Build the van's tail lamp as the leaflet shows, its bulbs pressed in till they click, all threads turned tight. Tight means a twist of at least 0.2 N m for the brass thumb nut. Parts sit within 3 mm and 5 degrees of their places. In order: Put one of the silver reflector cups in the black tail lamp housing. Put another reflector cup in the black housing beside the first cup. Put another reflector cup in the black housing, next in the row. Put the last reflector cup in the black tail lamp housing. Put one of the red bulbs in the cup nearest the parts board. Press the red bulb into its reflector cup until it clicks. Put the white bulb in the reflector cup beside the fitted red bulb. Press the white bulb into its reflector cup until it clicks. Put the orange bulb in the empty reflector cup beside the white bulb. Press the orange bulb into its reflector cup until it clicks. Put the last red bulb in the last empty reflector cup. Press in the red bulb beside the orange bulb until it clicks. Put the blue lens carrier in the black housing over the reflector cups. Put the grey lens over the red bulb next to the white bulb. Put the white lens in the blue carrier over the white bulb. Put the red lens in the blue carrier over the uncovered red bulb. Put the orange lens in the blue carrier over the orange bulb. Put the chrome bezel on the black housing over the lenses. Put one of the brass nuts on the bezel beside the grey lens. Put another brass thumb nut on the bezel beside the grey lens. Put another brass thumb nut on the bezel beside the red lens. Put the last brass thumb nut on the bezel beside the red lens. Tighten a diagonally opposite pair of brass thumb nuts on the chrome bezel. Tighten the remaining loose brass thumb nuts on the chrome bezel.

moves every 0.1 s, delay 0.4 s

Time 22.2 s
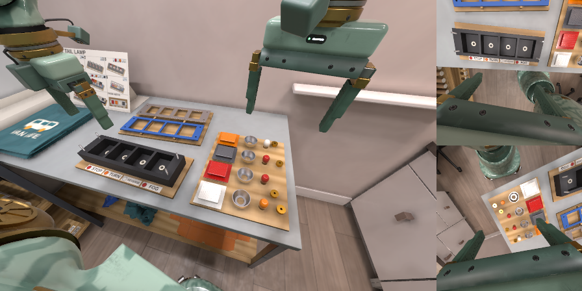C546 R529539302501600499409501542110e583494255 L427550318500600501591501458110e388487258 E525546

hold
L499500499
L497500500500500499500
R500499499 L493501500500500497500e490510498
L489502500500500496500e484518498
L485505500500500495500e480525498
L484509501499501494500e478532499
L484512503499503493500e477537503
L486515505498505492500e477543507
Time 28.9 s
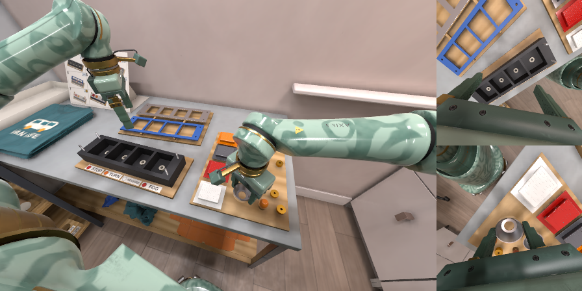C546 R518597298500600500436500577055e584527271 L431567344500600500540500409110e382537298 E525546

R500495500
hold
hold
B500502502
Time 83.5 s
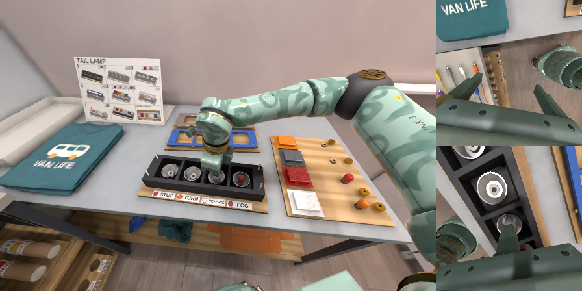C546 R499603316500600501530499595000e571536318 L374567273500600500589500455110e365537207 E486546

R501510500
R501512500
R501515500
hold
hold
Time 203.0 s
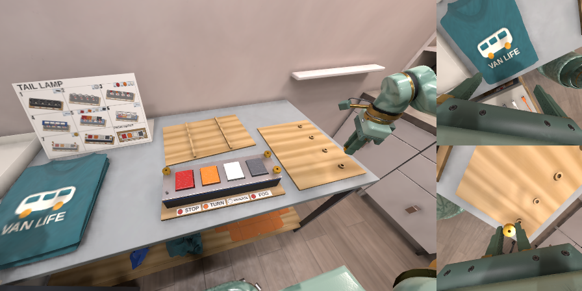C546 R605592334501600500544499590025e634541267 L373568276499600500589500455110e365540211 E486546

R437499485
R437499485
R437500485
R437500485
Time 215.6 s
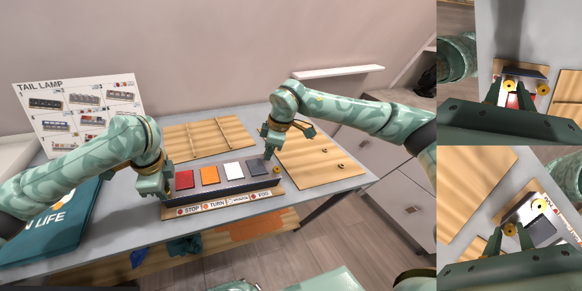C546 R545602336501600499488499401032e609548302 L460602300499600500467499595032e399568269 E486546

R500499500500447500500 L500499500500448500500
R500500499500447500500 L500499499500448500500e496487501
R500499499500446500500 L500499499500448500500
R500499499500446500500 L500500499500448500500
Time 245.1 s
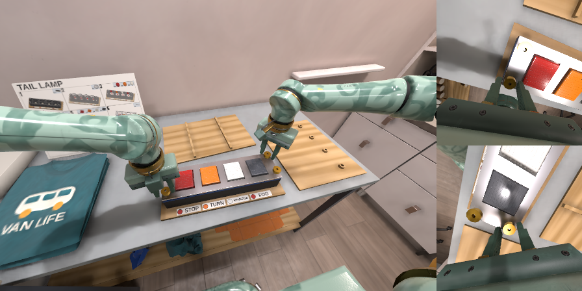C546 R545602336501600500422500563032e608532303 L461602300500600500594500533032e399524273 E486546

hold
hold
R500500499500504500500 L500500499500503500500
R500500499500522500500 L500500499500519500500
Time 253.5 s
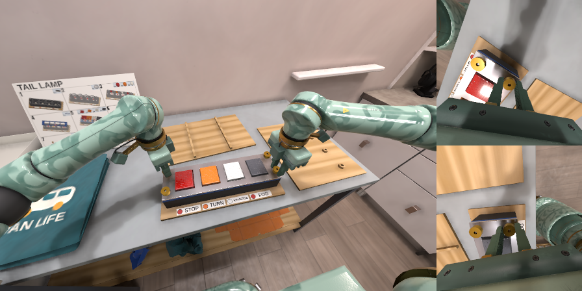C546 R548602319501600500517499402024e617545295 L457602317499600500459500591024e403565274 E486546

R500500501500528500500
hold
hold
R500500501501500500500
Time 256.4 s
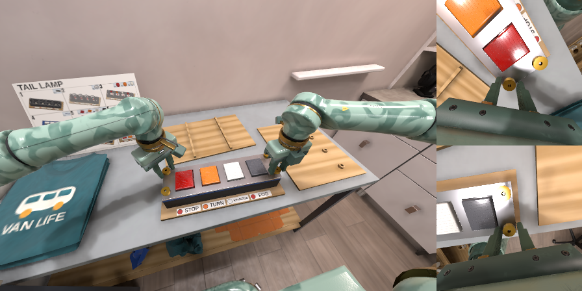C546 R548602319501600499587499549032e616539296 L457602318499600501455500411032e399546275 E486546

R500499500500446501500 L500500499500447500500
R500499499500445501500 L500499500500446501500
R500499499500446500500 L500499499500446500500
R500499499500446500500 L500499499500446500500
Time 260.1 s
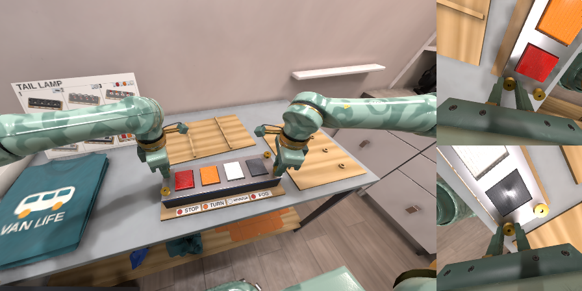C546 R548601318501600500533500594023e617537295 L456602317498600500520500402025e399541276 E486546

R500499501501553500500 L501498500499554499500
R500499501501553500500 L501498500500554499500
R500499501501553500500 L501498499500554500500e502518499
R501499501501553500500 L501498499500554500500
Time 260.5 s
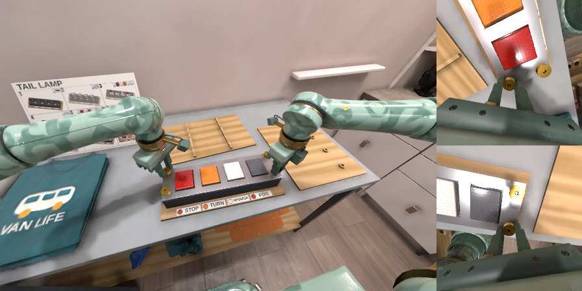C546 R548602318501600499591500541023e617540295 L457602317499600500442499419025e399548275 E486546

R501499501500553500500 L501498499500554499500
R501499501500553499500 L500498500500554499500
R501499501501554499500e499501501 L500498500500554499500
R501499501501554499500 L500498500500554499500
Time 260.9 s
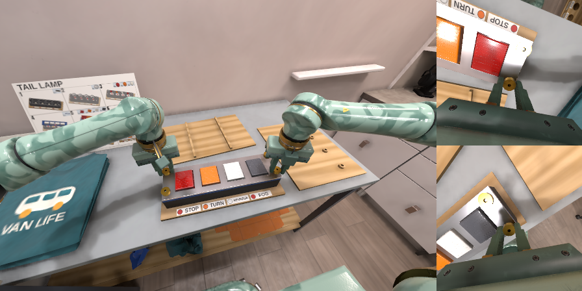C546 R548602318500600499593500464023e617542295 L457602317499600500401499487025e400555274 E486546

R501499501500553499500 L499498500500554500500
R501499501500553500500 L499498500501550500500
R502499501500553499500 L499498500501531499500
R502499500500550499500
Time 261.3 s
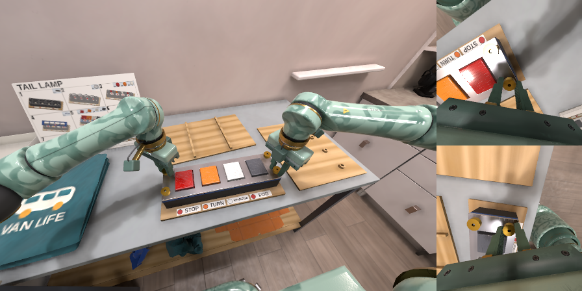C546 R548602318500600500538499408023e617544295 L457602317499600500422500563025e402562274 E486546

R502499500500531500500 L499498500500502500500
R501499500500511500500 L499498500500500501500
hold
hold
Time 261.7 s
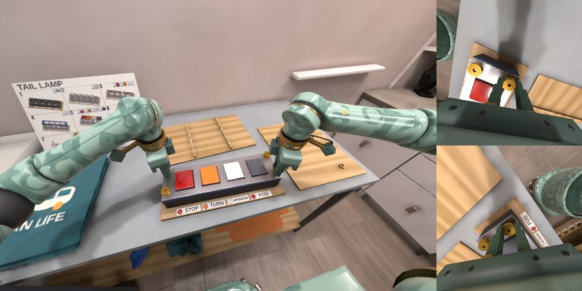C546 R548602319500600500462500407023e617547295 L457603317500600500461500592025e403566273 E486546

R501499500500500499510 L499498500500499500510
R502499500500500499509 L499498500500499500507
hold
hold
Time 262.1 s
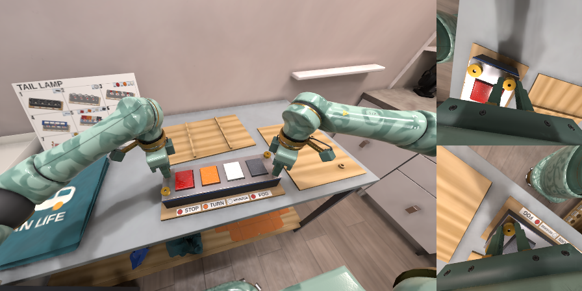C546 R548602319500600500453500412023e617548295 L457603317500600500462500592025e403566273 E486546

R500500499500496500500 L500499499500496501500
R499500499500478500500 L500499500500477501500e499495501
R500499499500458500500 L500499500500457500500
R500499500500449500500 L500500499500447500500
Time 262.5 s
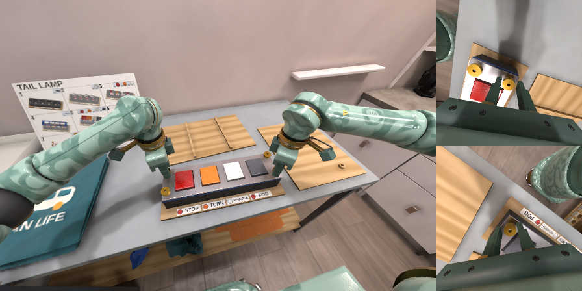C546 R548602319501600500453500412032e617548295 L457602318500600500461500592032e403565273 E486546

R500499500500448500500 L500499499500445500500
R500499500500447500500 L500499500500445500500
R500500499500447500500e500491500 L500499499500445500500e497487501
R500499499500447500500 L500499499500446500500
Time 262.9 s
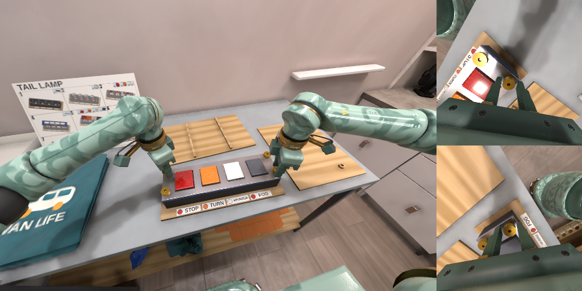C546 R548602319501600500504500400032e617546295 L457602318499600500419499559032e402561274 E486546

R500499499500447500500 L500499499500446500500
R500499499500447500500 L500500499500445500500
R500499500500448500500 L500499500500446500500
R500499500500447501500 L500499500500445500500
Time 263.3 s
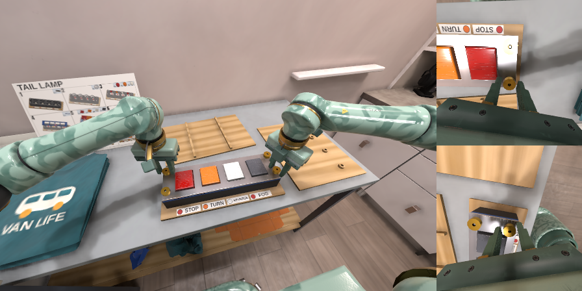C546 R548602319501600500574499432032e617543295 L457602318499600500402499481032e400555275 E486546

R500500499500447500500 L500499499500445500500
R500499499500448500500e499492501 L500499499500445500500
R500499499500447500500 L500499499500445500500
R500499500500447500500 L501499499500446500500
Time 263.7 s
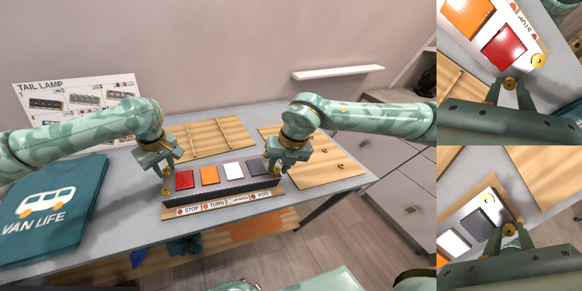C546 R548602319501600500600499506032e617541295 L457602318499600500448500414032e399547275 E486546

R500499500500448500500 L501499499500446500500
R500499500500447500500 L500499499500445500500
R500499499500447500500 L500500500500445500500
R500500499500447500500e500492500 L500500500500445500500
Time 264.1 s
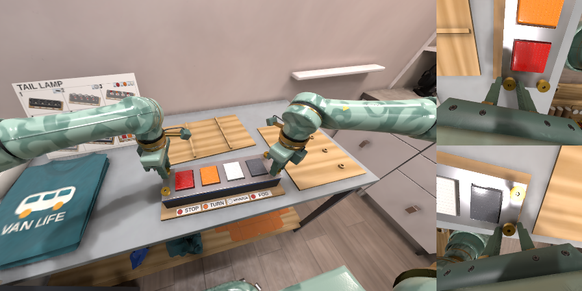C546 R548602319501600500566499575032e617538296 L457602318499600500528501404032e400540276 E486546

R500500499500447500500 L500499499500445500500
R500499500500447500500 L500499499500445500500
R500499499500448500500 L500499499500445500500
R500499500500448500500 L500499499500445500500
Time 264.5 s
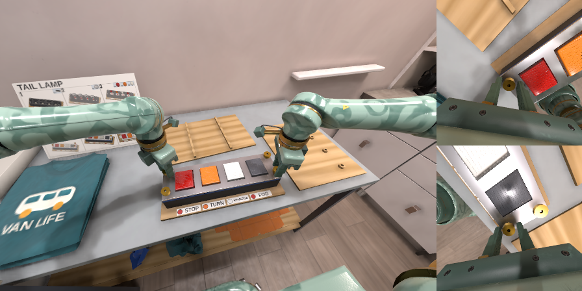C546 R548602319501600500482500598032e616536296 L457602318499600500594501465032e401533276 E486546

R500499500500447500500 L500499499500446500500
R499499500500447500500e498492501 L500499499500446500500
R500500499500447500500 L500500499500449500500
R500499499500448500500 L500500500500468500500
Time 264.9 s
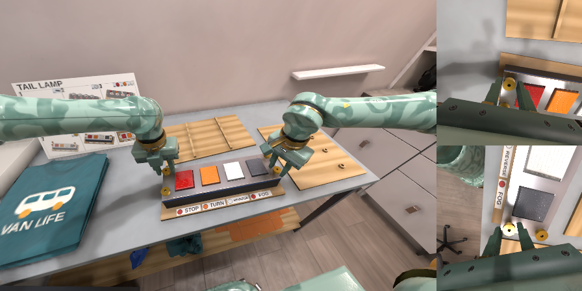C546 R548602319501600500424500565032e616534296 L457602317499600500593501536032e403525276 E486546

R500499499500451500500 L501499500500489500500
R500500500500469500500
hold
R500499499500499500500
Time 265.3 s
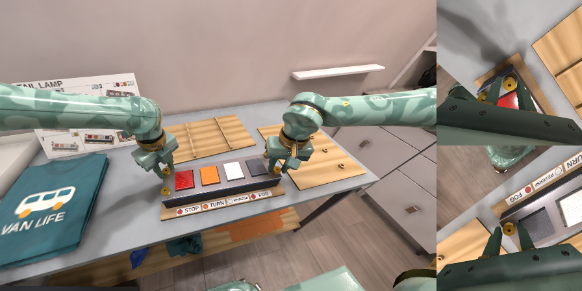C546 R548602319500600500400500491032e616531296 L457602318500600500550500587032e406519276 E486546

hold
R500499499500500500482 L499500499500500500482
hold
R500500500
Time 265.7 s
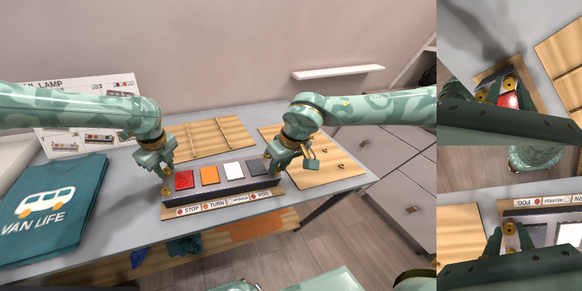C546 R548602319500600500407500464032e615531296 L457602318500600500548501587032e406519276 E486546

hold
R500500500500504500500 L500500499500504500500
R500500500500522500500 L500499500500523500500
R500500500500542500500 L500499500500543500500
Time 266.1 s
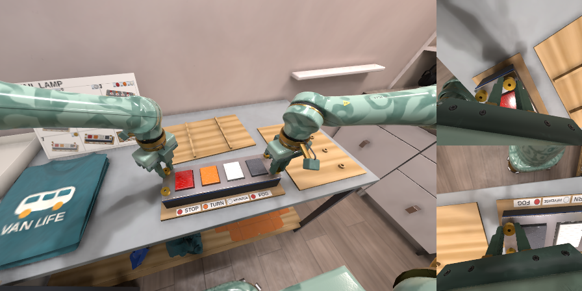C546 R548602319500600500407500464023e615531296 L457602317500600500548500587025e405519276 E486546

R500500500500551500500e500502500 L500499500500552500500
R500500500500553500500 L500499500500555499500
R500500500500553500500 L500499500500555499500
R500500500500552500500 L500499500500555500500
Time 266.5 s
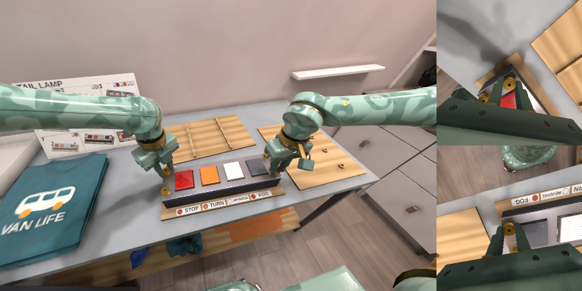C546 R548602319500600500400500495023e616532296 L457602317499600500575501567025e404522276 E486546

R500500500500552500500 L500499500500555499500
R500500500500552500500 L501499500500554499500
R500500500500553500500 L501499500500554500500
R500500500500553500500 L501499500500554499500
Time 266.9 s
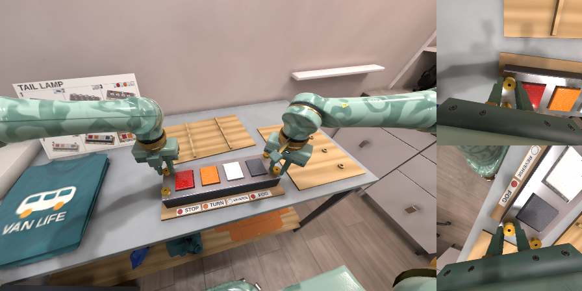C546 R548602319501600500427500568023e616534296 L457602318499600499599501490025e402530276 E486546

R500500500500553500500 L501499500500555499500
R500500500500552500500e499502501 L501499500500555499500
R500500500500552500500 L501499500500555499500
R500500500500553500500 L501499500500554499500
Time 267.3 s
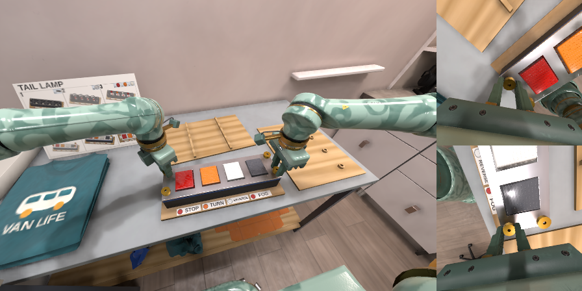C546 R548602319501600500497500600023e616537296 L456603318498600500560501420025e400537276 E486546

R501500500500553500500 L501499500500554499500
R501500500500552500500 L501498500500554499500
R501500501500553500500 L501498500500555500500e501518499
R501500501500553500500 L501498500500555500500
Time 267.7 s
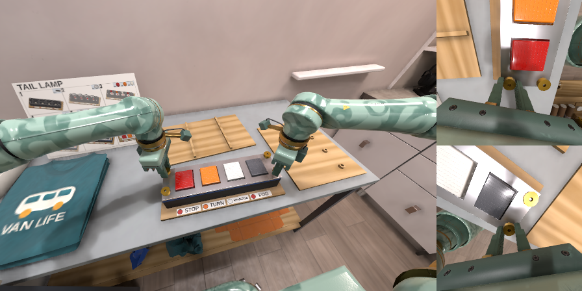C546 R548602318501600500569499572023e617538296 L456602317499600500482500402025e399544275 E486546

R501500501500553500500 L501498500500555500500
R501500501501553500500e501503499 L501498500500554500500
R501500501501553500500 L500498500500554499500
R501500501500552500500 L500498500500555499500
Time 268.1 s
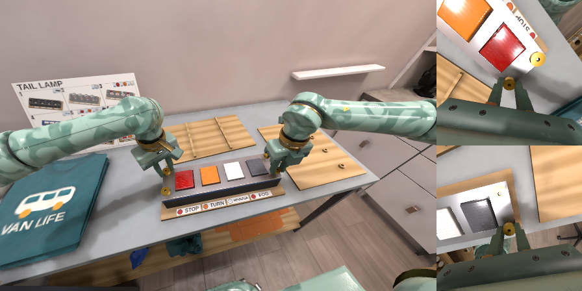C546 R548602318501600499600499501023e617541295 L457602317499600500416499446025e400551275 E486546

R501500501500552500500 L500498500501555500500
R501500501501553499500 L500498500501555500500
R502500501501553499500 L500498500500554500500e505518497
R502500500500553500500 L499498500500550500500
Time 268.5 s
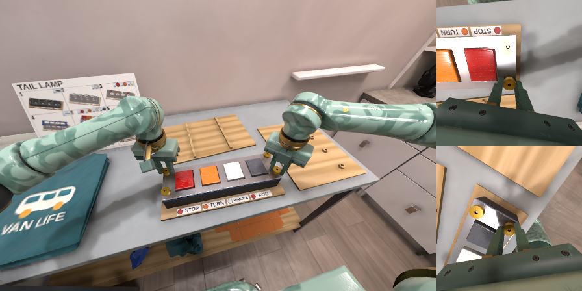C546 R548602318500600499571499430023e617543295 L457602318499600500403499525025e401558274 E486546

R502500500500552500500 L499498500500531500500
R502500500500549499500e500503500 L499498500500512500500
R502500500500531499500
hold
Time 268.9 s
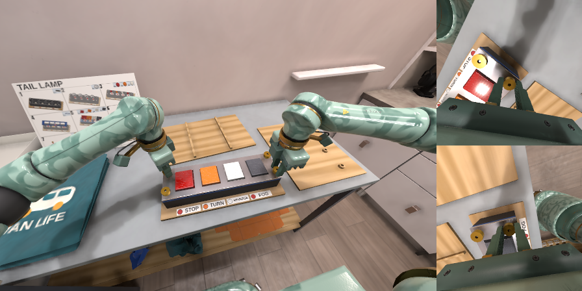C546 R548602319500600500500500400023e617547295 L457602317499600500451500587025e403565273 E486546

hold
hold
R502500500500500499510 L499498500500499500510
R502500500500500499509 L499498500500499500507
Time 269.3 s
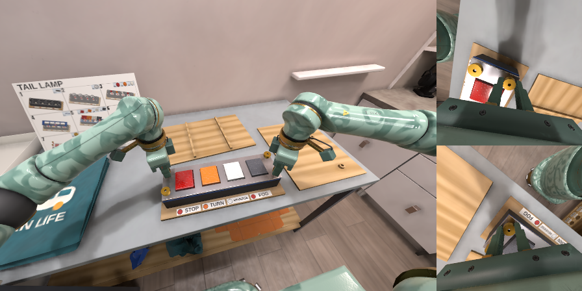C546 R548602319500600500454500411023e617548295 L457602317500600500461500592025e404566273 E486546

hold
hold
R499499499500487500500 L500500499500488500500
R499499499500466500500 L500500499500467500500
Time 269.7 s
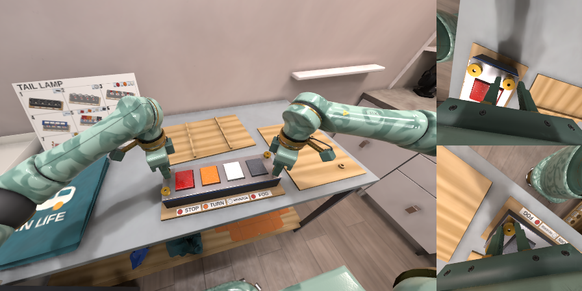C546 R548602319500600500454500411032e617548295 L457602318500600500460500592032e403566273 E486546

R500499500500451500500 L500499499500452500500
R500500500500446500500 L500499499500447500500
R500499500500446500500 L500499500500447500500e496486502
R500499499500446500500 L500499500500448500500
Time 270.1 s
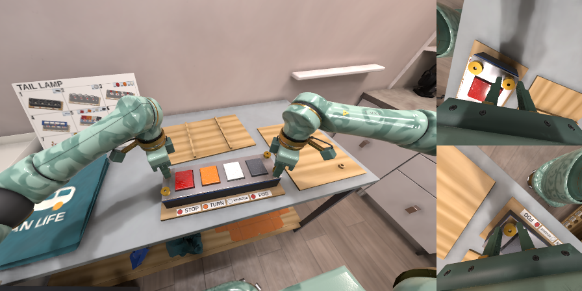C546 R548602319501600500476500403032e617547295 L457602317500600500441500580032e402564274 E486546

R500499499500446500500e501491500 L500499499500448500500
R500499499500445500500 L500499499500447500500
R500499499500446500500 L500499499500448500500
R500500500500446500500 L500500500500447500500
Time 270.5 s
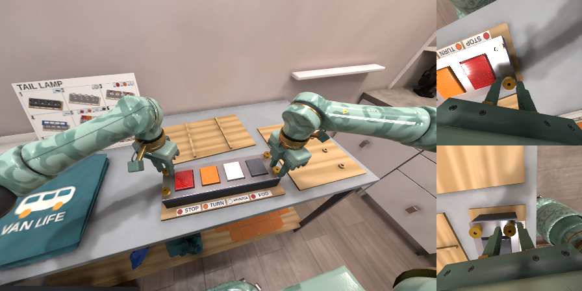C546 R548602319501600500554499416032e617544295 L457602318499600500401499514032e400557274 E486546

R500500500500446500500 L501499500499448500500
R500499499500446500500 L501499499499448500500
R500499499500446500500e500492500 L500499499500448500500e500488501
R500499500500446500500 L500499499500447500500
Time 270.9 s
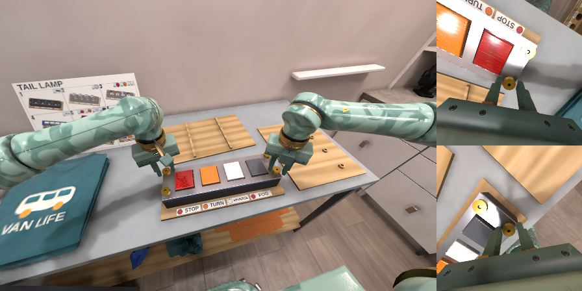C546 R548602319501600500598499482032e617542295 L457602318499600501421500439032e399550275 E486546

R500499500500446500500 L500500499500447500500
R500499499500446501500 L500500499500448501500
R500499499500446500500 L500499499500448501500
R500499500500446500500 L500499500500448500500
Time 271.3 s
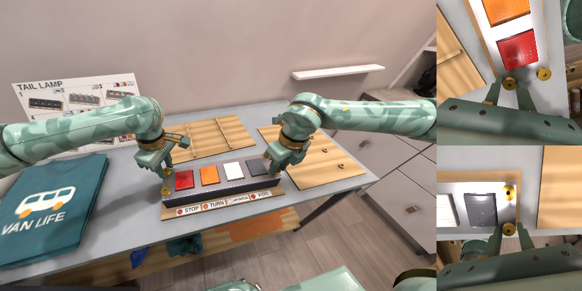C546 R548602319501600500574499567032e617539296 L457602318499600500498500400032e399544275 E486546

R500500500500445500500e500492500 L500499500500447500500
R500500499500446500500 L500499499500448500500
R500499499500459500500 L500499499500460500500
R500499499500480500500 L500499499500480500500
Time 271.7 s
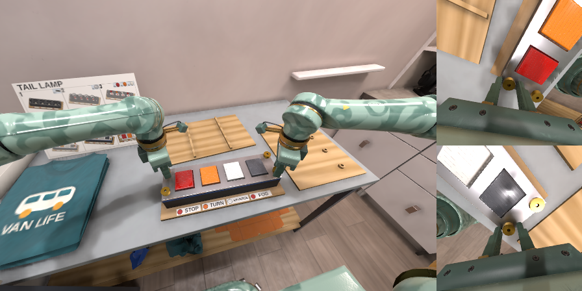C546 R548602319501600500501500600032e616537296 L457602318499600500570501429032e400537276 E486546

R500499500500495500500
hold
hold
R500500499500500500482 L500499499500500500482
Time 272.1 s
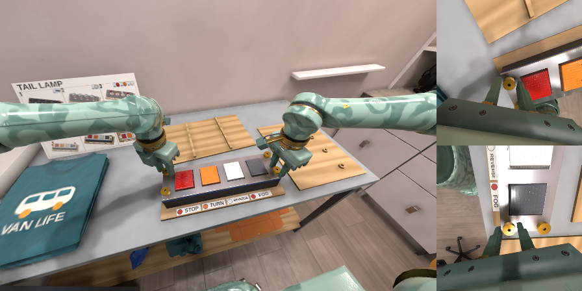C546 R548602319501600500455500589032e616535296 L457602318499600499595501468032e401532276 E486546

hold
hold
hold
R499500500500513500500 L501500500500513500500
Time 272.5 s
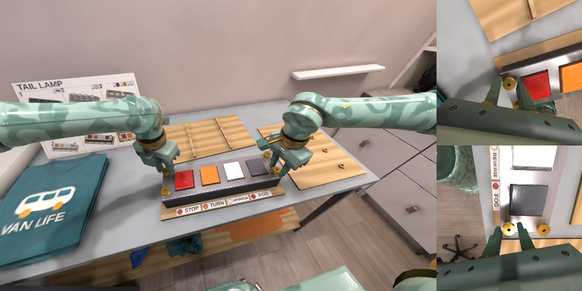C546 R549602319501600500454500589025e616535296 L457602317499600499595501468030e401532276 E486546

R499500500500535500500 L501500500500534499500
R499500500500549500500 L501499500500549499500
R500500500500554500500 L501499500500554499500
R500500500500555500500e502503499 L501499500500555499500
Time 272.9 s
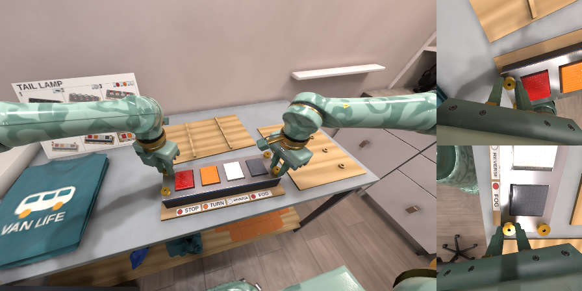C546 R549602319501600500461500592024e616535296 L457602317499600499592501461025e401532276 E486546

R500500500501556500500 L501499500500556499500
R500500500501555500500 L501499500500555499500
R500500500501555500500 L501499500500555499500
R501500500501554500500 L501499500500554499500
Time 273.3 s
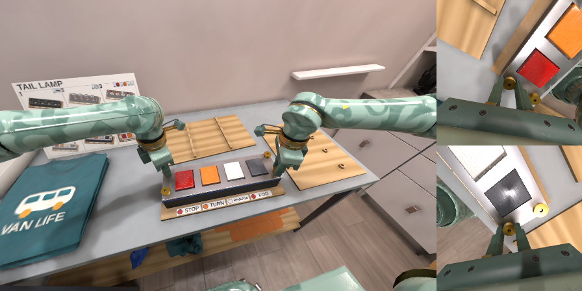C546 R548602319501600499537500593023e616537296 L457602317498600500539501408025e400539276 E486546

R501500500500554500500 L501499500500555499500
R501500500500555500500 L500499500500555500500
R501500500500555500500e499503500 L500499500500554500500
R501500500500555500500 L500499500500554500500
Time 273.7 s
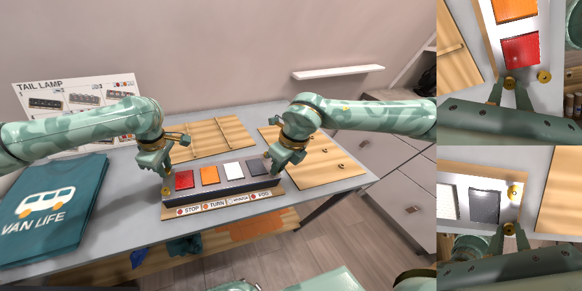C546 R548602318501600500593500536023e617540295 L457602317499600500459500409025e399546275 E486546

R501500500500554499500 L500499500500554500500e503519498
R501500500500555499500 L500499500500555500500
R501500500500554499500 L500499500500554500500
R501500500500555499500 L500499500500555499500
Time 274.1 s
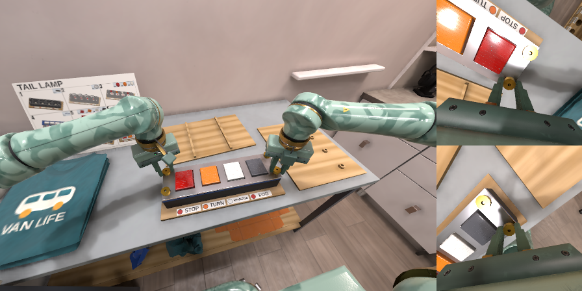C546 R548602319500600500584500446023e617542295 L457602318499600500402499479025e400552275 E486546

R501500500500555499500 L500499500500555499500
R501500500500555500500 L500499500501554499500
R501499500500554500500 L499499500501554499500
R501499500500542499500e500502500 L499499500500542500500e506514498
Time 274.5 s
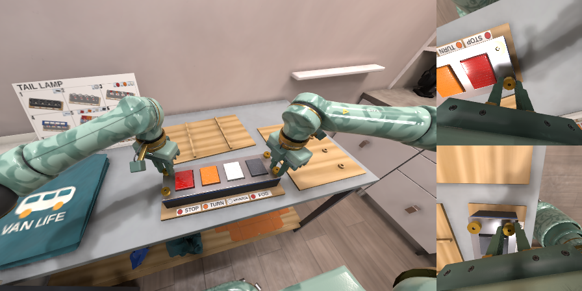C546 R548602319500600500528500404023e617545295 L457602317499600500413499549025e401560274 E486546

R501499500500521499500 L499499500500520500500
hold
hold
R501499500500499500510 L499499501500499501510
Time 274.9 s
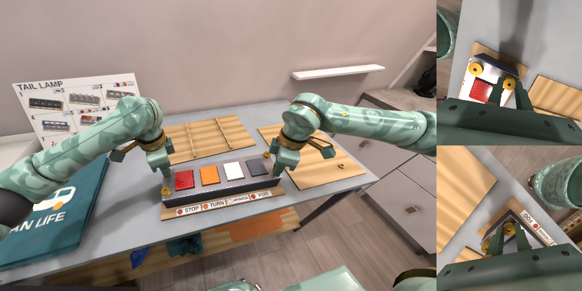C546 R548602319500600500455500411023e617548295 L457602317500600500469500595025e404567273 E486546

R501500500500499500509 L499499501500499501507
hold
R501500500 L501500499500500500500
R500499500500496500500 L501499499500496500500
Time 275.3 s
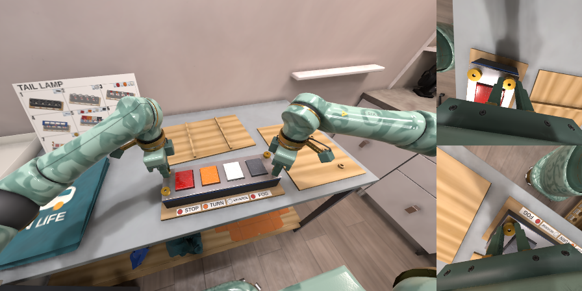C546 R548602319500600500450500413025e617548295 L457602318500600500474500597027e404567273 E486546

R500499499500477500500 L500499499500477500500
R500499499500457500500 L500500499500456500500
R500499499500448500500 L500499499500447500500
R500499499500446500500 L500499499500445500500
